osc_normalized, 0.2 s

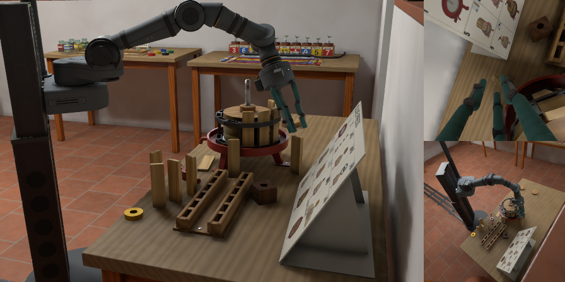R 677 -397 151, 18 -47 -87, -93 -36 0, 36. Base. Camera 12 -1556 556, 30 90 -32, 95 -33 -2

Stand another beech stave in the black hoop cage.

[0.002, -0.018, -0.063, 0.000, 0.000, 0.000, 0.43, 0.000, 0.000, 0.000]
